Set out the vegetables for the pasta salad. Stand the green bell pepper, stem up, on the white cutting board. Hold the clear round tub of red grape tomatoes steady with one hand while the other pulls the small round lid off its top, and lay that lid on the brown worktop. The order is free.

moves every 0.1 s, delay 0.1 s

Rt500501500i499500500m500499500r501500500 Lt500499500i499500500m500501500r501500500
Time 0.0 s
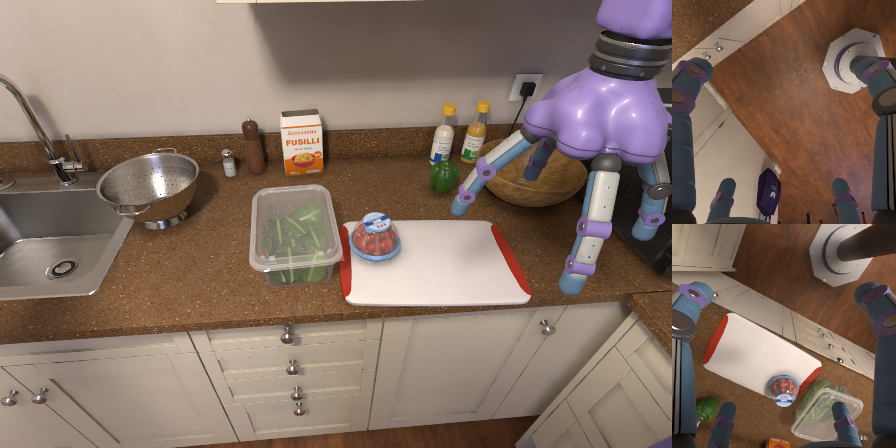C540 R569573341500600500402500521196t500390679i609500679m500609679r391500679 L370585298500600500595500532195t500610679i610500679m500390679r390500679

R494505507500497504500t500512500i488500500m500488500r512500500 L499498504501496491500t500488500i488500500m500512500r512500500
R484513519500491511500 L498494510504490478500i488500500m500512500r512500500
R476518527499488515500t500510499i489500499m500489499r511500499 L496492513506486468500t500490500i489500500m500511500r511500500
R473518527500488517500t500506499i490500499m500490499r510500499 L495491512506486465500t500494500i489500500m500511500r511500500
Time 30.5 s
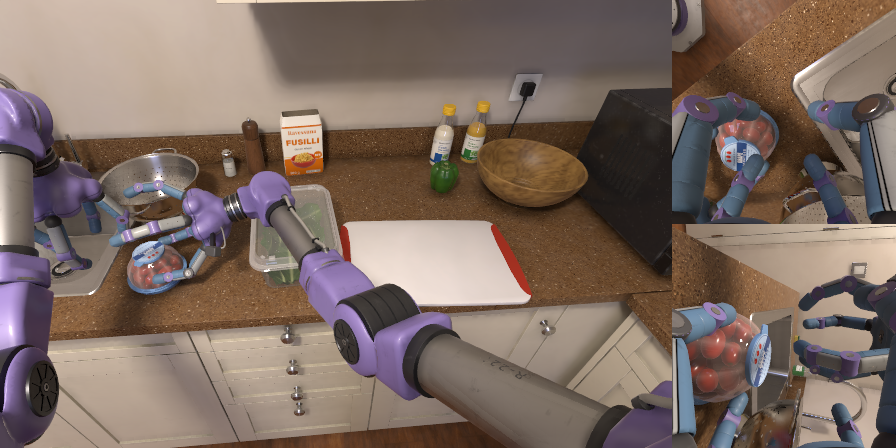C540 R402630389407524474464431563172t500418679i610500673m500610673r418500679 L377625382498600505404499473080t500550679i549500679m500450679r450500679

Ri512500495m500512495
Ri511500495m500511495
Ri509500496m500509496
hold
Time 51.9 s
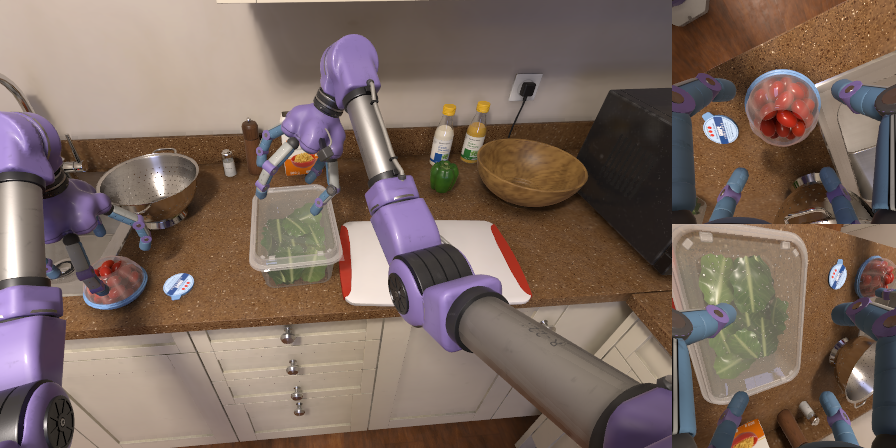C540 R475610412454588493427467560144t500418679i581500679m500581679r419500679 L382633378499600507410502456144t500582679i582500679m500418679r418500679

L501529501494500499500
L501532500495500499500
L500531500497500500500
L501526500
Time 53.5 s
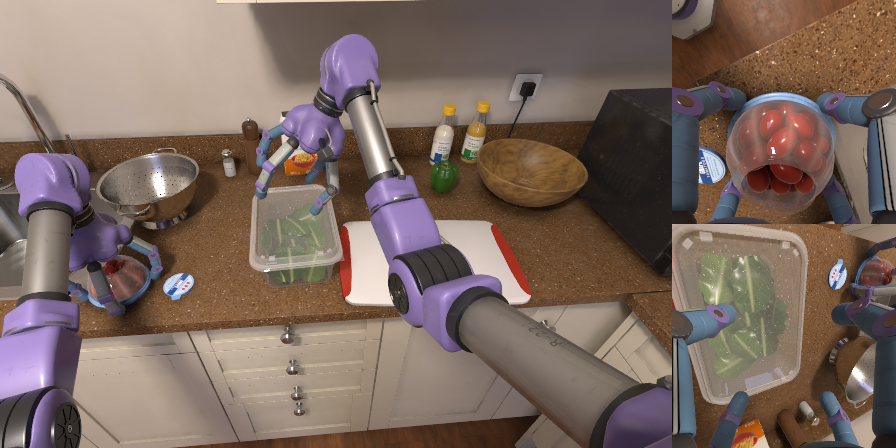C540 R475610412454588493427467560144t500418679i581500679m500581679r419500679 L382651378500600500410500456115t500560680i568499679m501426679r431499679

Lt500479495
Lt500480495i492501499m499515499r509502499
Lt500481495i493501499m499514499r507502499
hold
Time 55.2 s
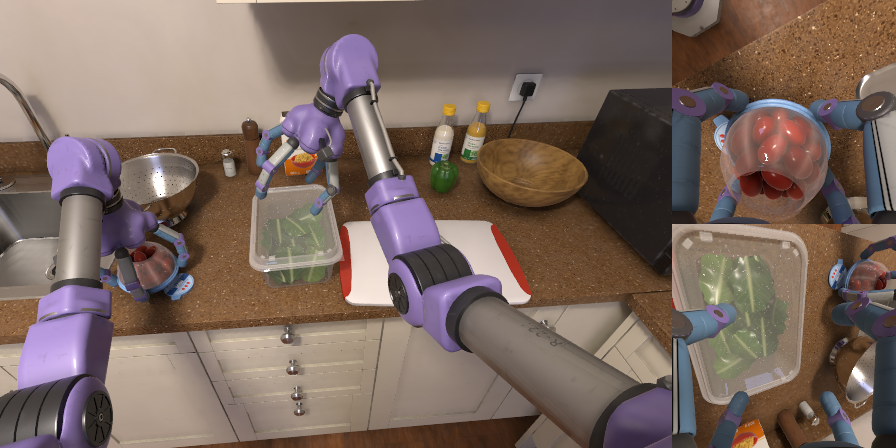C540 R475610412454588493427467560144t500418679i581500679m500581679r419500679 L399646383500600500408500460113t500552678i566500679m499419678r433500679

L537500524500504500500
L534500527500504500500
L529500528500503499500
L525501526501503499500
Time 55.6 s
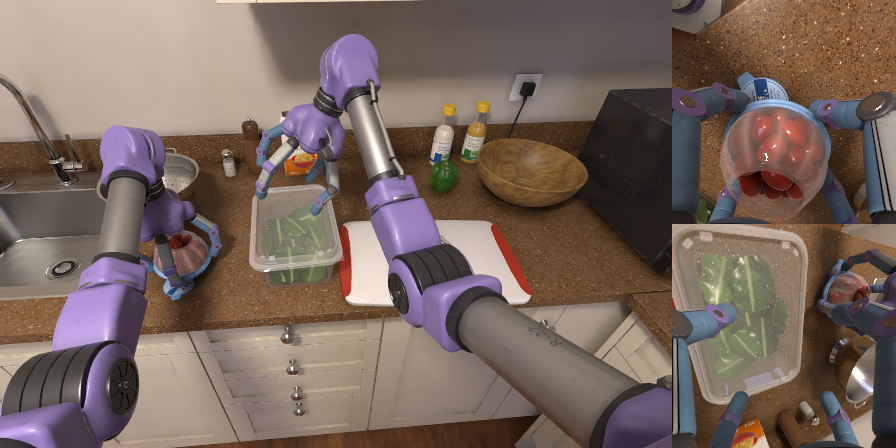C540 R475610412454589493427467560144t500418679i581500679m500581679r419500679 L415647395500600499406499465113t500552678i566500679m499419678r433500679

L519504522501503500500
L514508517
L507510511
L503510505
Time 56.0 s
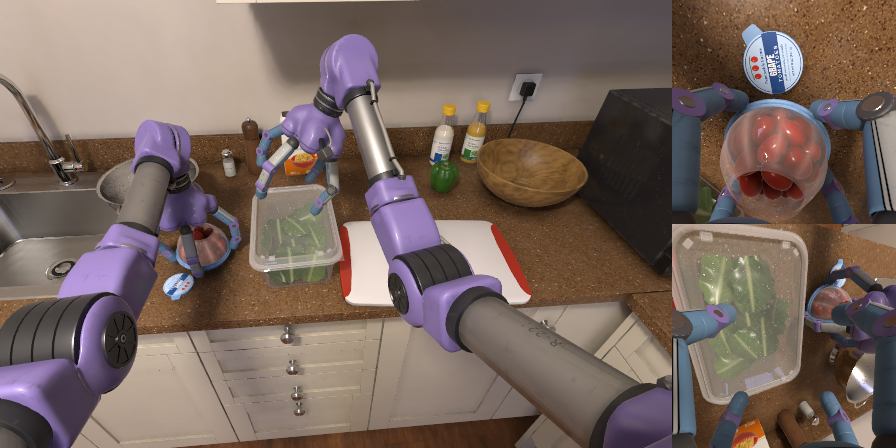C540 R475610412454588493427467560144t500418679i581500679m500581679r419500679 L420650401499600499405499468113t500552678i566500679m499419678r434500679

L501506502
L500502501501500499500t500504501
Lt500507502
Lt500508502m500513500
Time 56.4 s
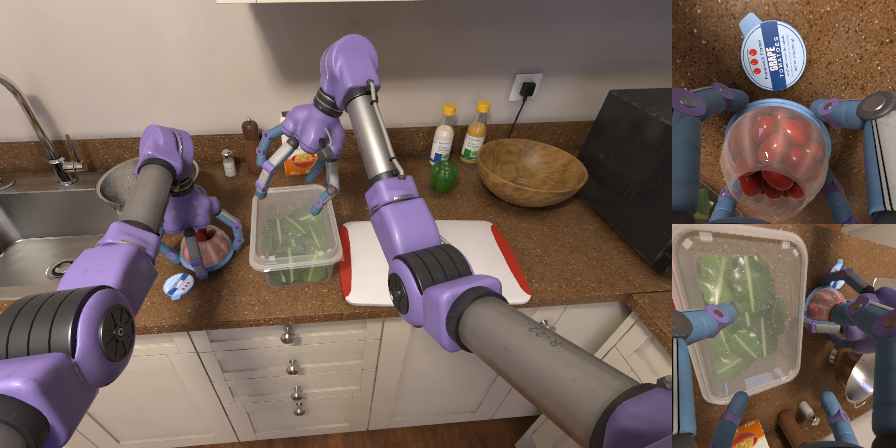C540 R475610412454588493427467560144t500418679i581500679m500581679r419500679 L421651402500600500405500468115t500557679i566502679m499422678r433502679

Li494497499m500509500r506497499
Lt500517500i512499500m501488499r488500500
Li512498500
Lt500514499i512499500m501488499r488500500
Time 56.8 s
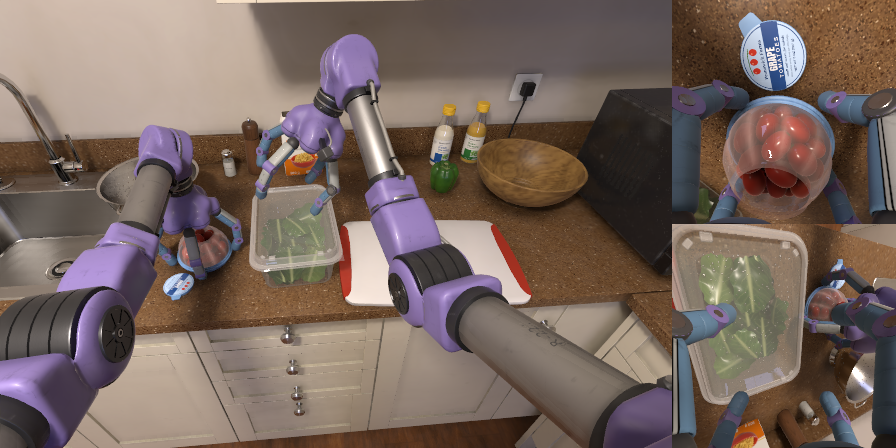C540 R475610412454588493427467560144t500418679i581500679m500581679r419500679 L420651402500600500405500468137t500572680i573502679m500416678r426502679

L500501500t500504499i509499500m500493500r490499500
Lt500500499i504499500m500497501r496498500
Lr500498500
Lt500499500
Lt500499500
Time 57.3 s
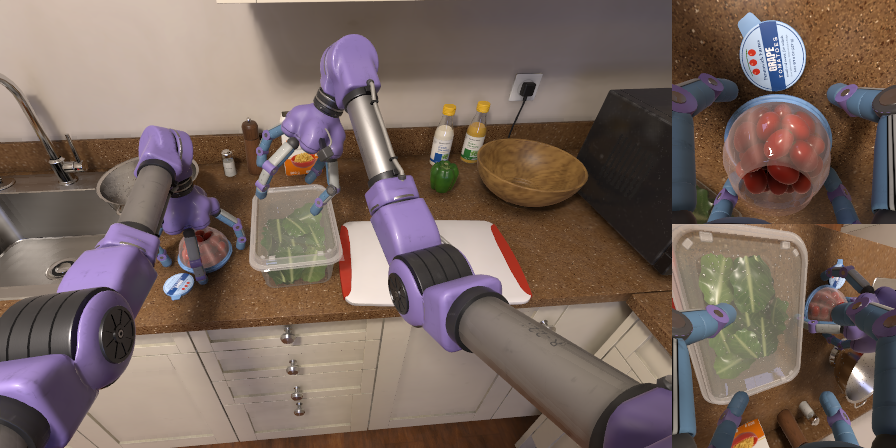C540 R475610412454588493427467560144t500418679i581500679m500581679r419500679 L420651402500600500405500468146t500575679i580501679m500410679r420500679

Lm500501500
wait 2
L500491500501500499500
L500480499502500499500
L499469497504500498500
R499500500 L499463494504500498500
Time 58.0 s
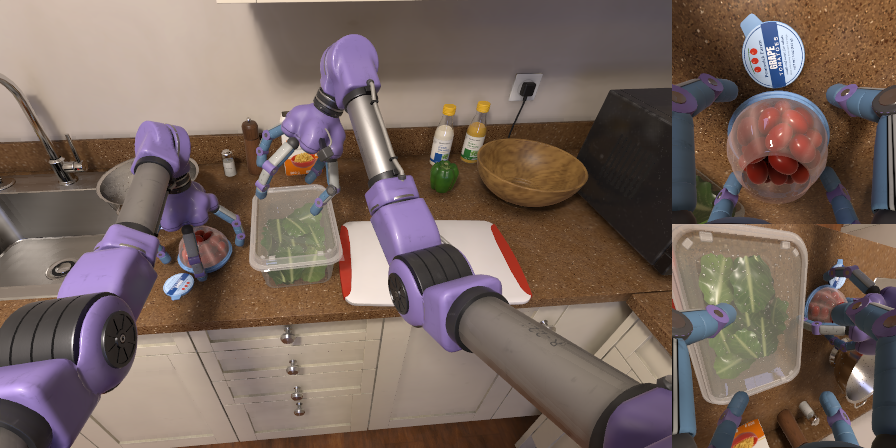C540 R475610412454588493427467560144t500418679i581500679m500581679r419500679 L420646402501600502405502468145t500575679i580501679m500410679r420500679

R491501498500500499500 L495456490505500499500
R482502496500501498500 L490453485505500501500
R472503494501501496500 L479460478505500503500
R466504494501501495500 L469471473505500504500
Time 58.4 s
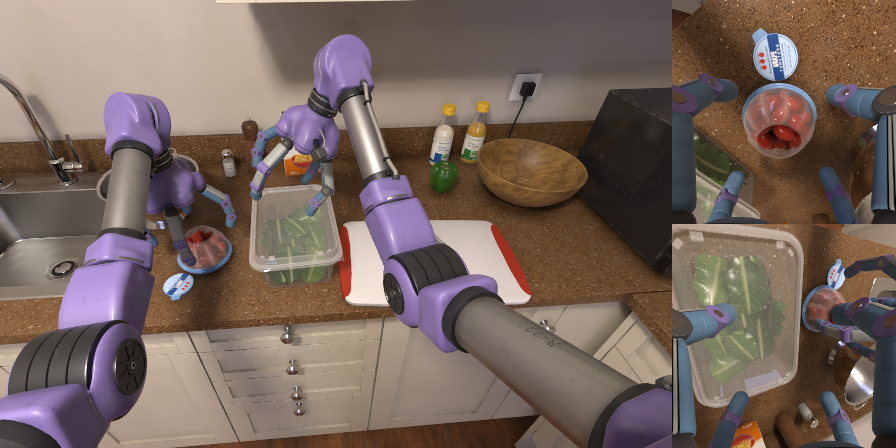C540 R470610411456589493427468561144t500418679i581500679m500581679r419500679 L417627397501599511405505468145t500575679i580501679m500410679r420500679

R460505493501502494500 L461480469504500504500
R457505492501502494500 L458484468504500504500
R456505492501502494500 L456487469507499505500
R456506492502502494500 L455489469509499506500
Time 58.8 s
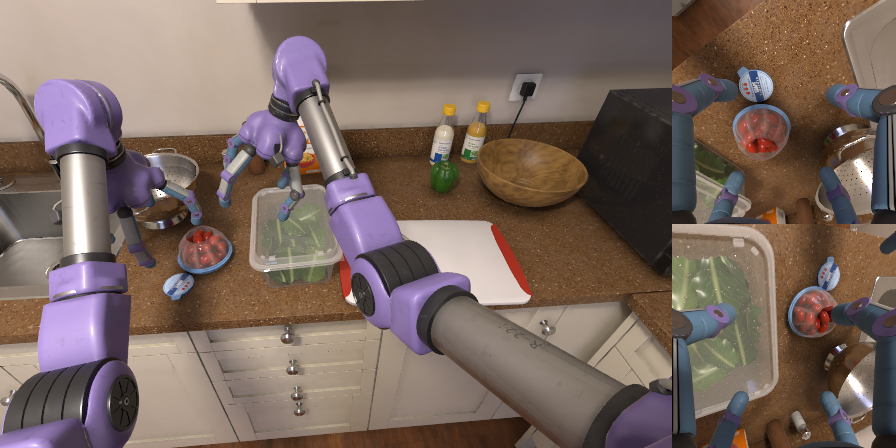C540 R451613408464593495426475562144t500418679i581500679m500581679r419500679 L399618383494598521405501468145t500575679i580501679m500410679r420500679

R457510492502502495500 L454491470508500505500
R458514492501501496500 L454492472507500503500
R463519494501501497500 L456493475505500502500
R469522495 L459493476503500501500
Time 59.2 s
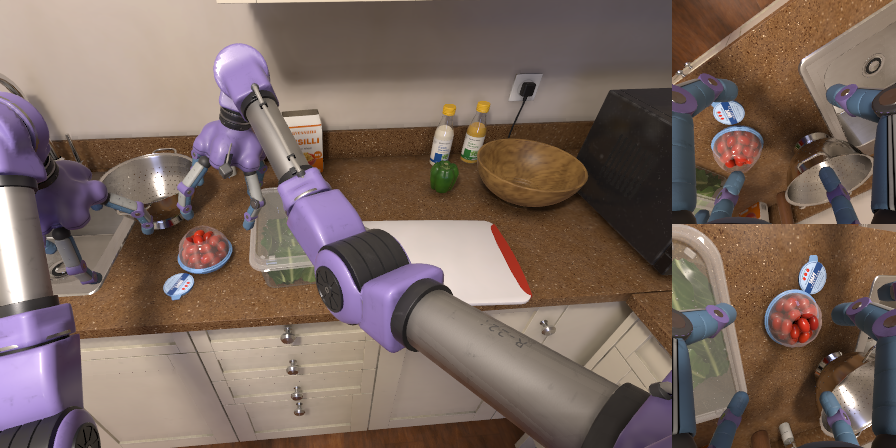C540 R436617405470595496425479563144t500418679i581500679m500581679r419500679 L382615373489594532405500468145t500575679i580501679m500410679r420500679

R477522496 L466494480
R483519498 L474496485501500500500
R491510500 L486497492
R497503500
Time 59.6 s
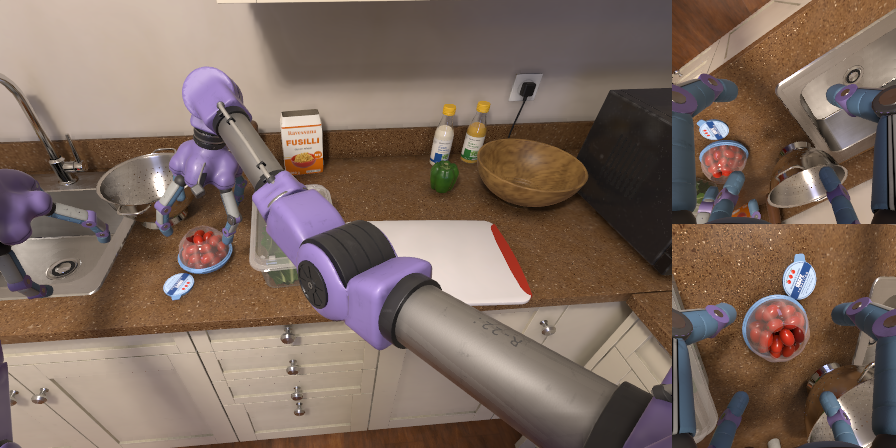C540 R427626403471596497425479563144t500418679i581500679m500581679r419500679 L369612365489593534405500468145t500575679i580501679m500410679r420500679

hold
R500501500500500500500
R500500500
hold
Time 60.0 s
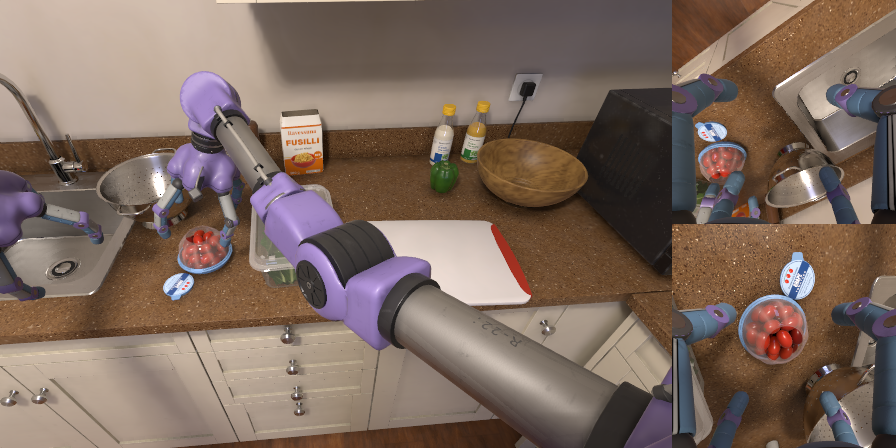C540 R427626403471596497425479563144t500418679i581500679m500581679r419500679 L369612365489593534405500468145t500575679i580501679m500410679r420500679

R498505500
R495516499
R493526499
R494533499
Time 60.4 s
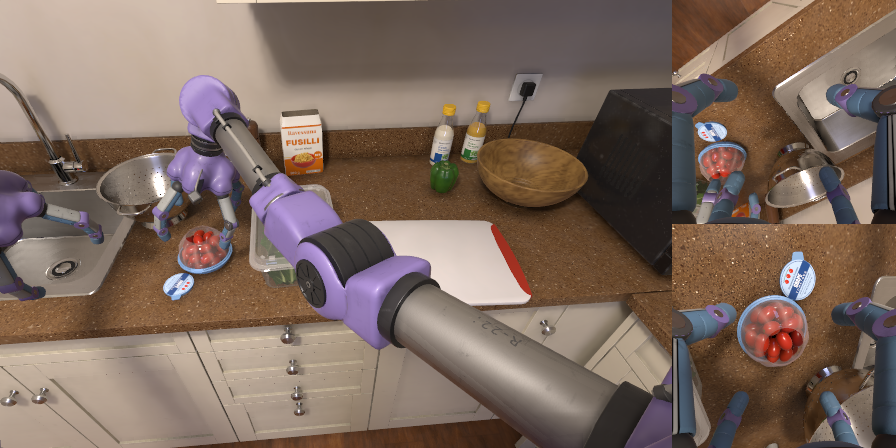C540 R425630403471596497425479563144t500418679i581500679m500581679r419500679 L369612365489593534405500468145t500575679i580501679m500410679r420500679

R496533500
R498530500
R500523501
R500518500
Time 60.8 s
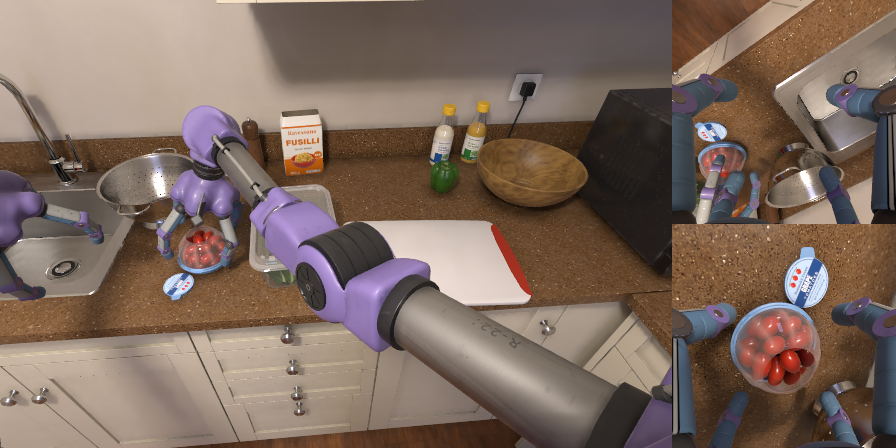C540 R424643403471596497425479563144t500418679i581500679m500581679r419500679 L369612365489593534405500468145t500575679i580501679m500410679r420500679

R500512500
hold
hold
hold
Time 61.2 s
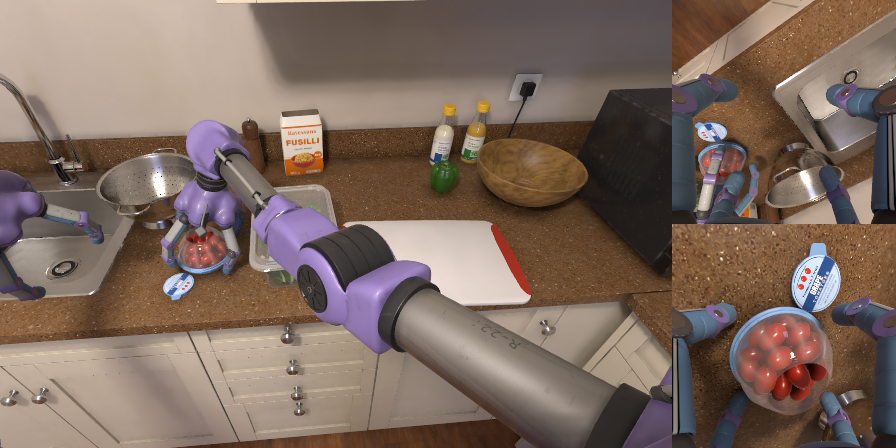C540 R424647403471596497425479563144t500418679i581500679m500581679r419500679 L369612365489593534405500468145t500575679i580501679m500410679r420500679

Rt500514500i488500500m500488500r512500500
hold
R500500500i488500500m500488500r512500500
Rt500509500i488500500m500488500r512500500
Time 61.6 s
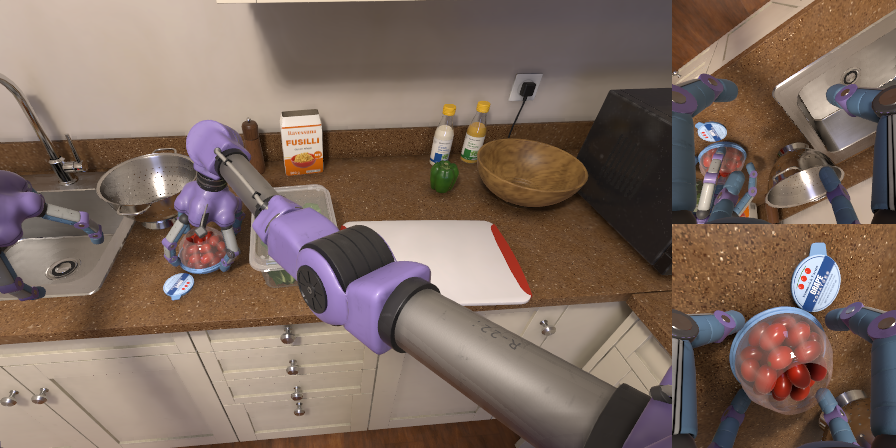C540 R424647403471596497425479563120t500431679i570500679m500570679r430500679 L369612365489593534405500468145t500575679i580501679m500410679r420500679

Rt500497500i488500500m500488500r512500500
Ri488500500m500488500r499500500
Rt500505499i494500499m500495499r505500499
Rt500517497i483501496m500484496r519500496
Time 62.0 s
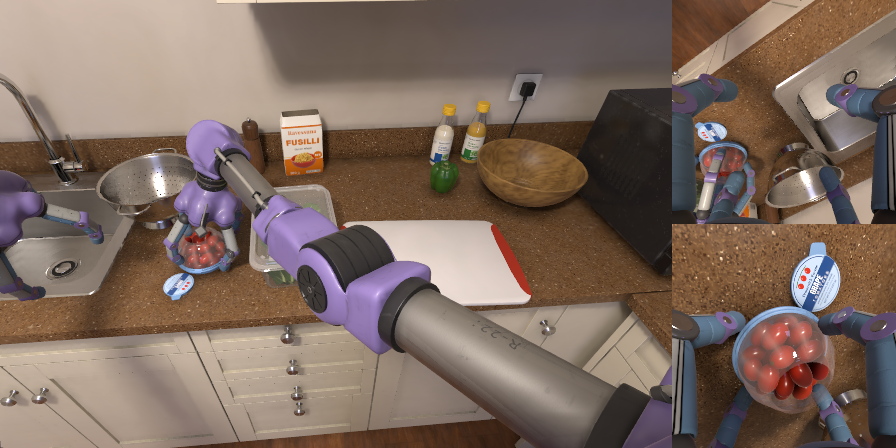C540 R424647403471596497425479563111t500432679i564499679m499563679r433499679 L369612365489593534405500468145t500575679i580501679m500410679r420500679

Rt500524496i472501493m501473493r531501493
Rt500523495i469501491m500469491r533500492
Rm500469492
hold
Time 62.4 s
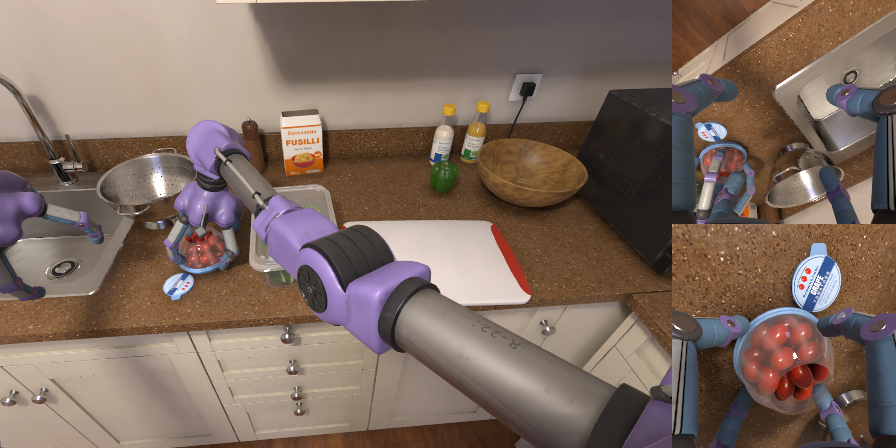C540 R424647403471596497425479563107t500436678i562500678m500562678r435500678 L369612365489593534405500468145t500575679i580501679m500410679r420500679

hold
R500491500i470500492r531501493
R500481500
R499470500
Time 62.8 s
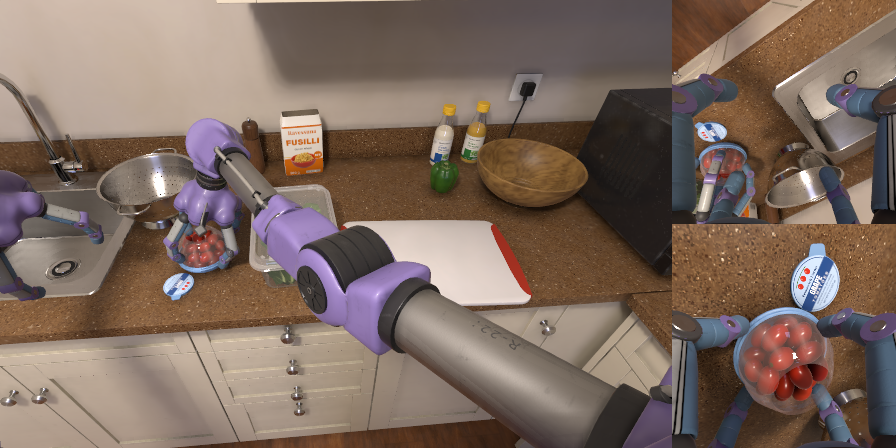C540 R424643403471596497425479563107t500436678i562500678m500562678r435500678 L369612365489593534405500468145t500575679i580501679m500410679r420500679

R500464500
R501457500
R504453500
R514453502500500500500
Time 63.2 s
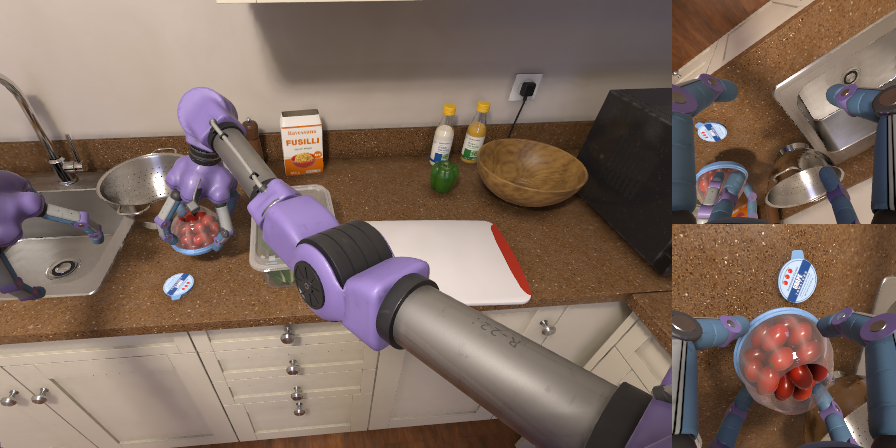C540 R424627403471596498426479563107t500436678i562500678m500562678r435500678 L369612365489593534405500468145t500575679i580501679m500410679r420500679

R526458505501501500500
R540473508501502500500
R549487509501502500500
R555498510501502500500
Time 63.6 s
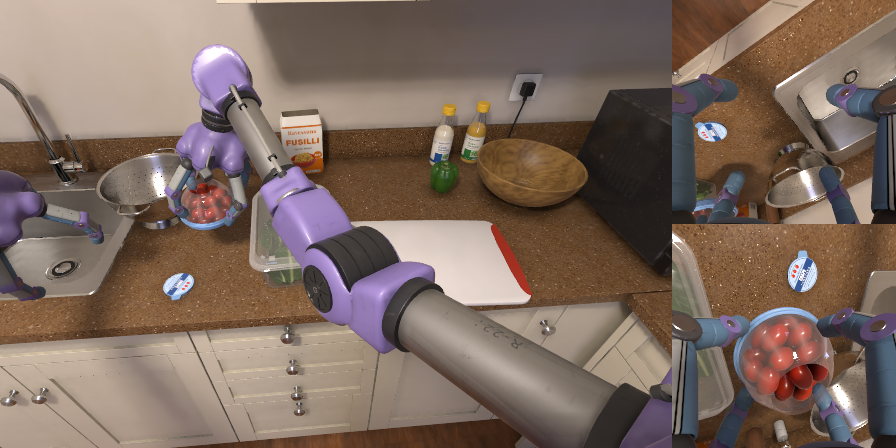C540 R439615406470595501427477564107t500436678i562499678m500562678r435500678 L369612365489593534405500468145t500575679i580501679m500410679r420500679

R556500510501501500500
R555501510501501500500
R555500510501502500500i470501492r531502492
R555501510501502500500
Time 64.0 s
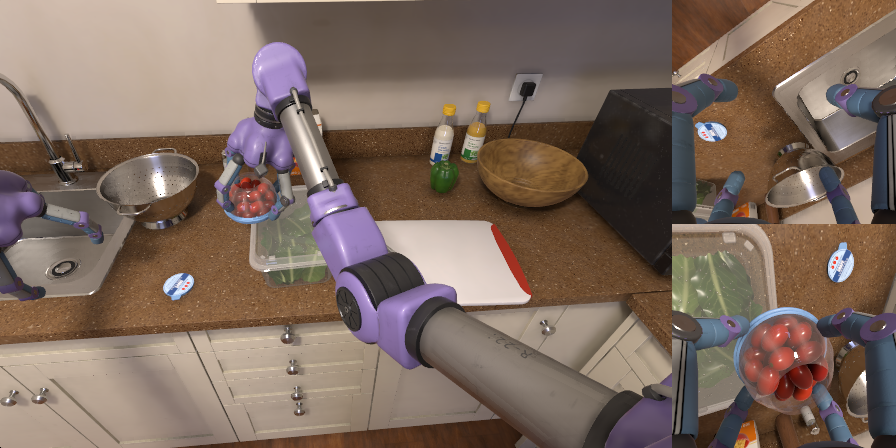C540 R465615410469595504429474566107t500436678i562500678m500562678r436500678 L369612365489593534405500468145t500575679i580501679m500410679r420500679

R555500510502502500500
R555501510502502500500
R554500510501502500500
R554500510501502500500
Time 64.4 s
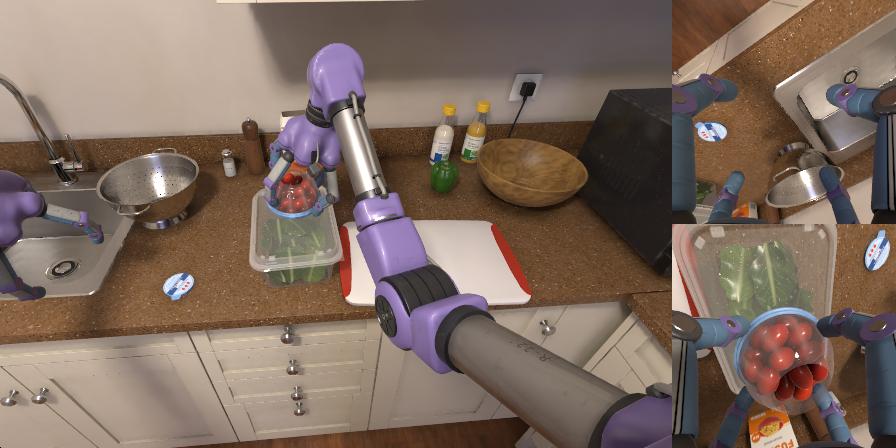C540 R485615414469595508431472567107t500436678i562500678m500562678r436501678 L369612365489593534405500468145t500575679i580501679m500410679r420500679

R554500510501502501500
R554500510502502501500
R554501510
R551508506500502500500i470502492
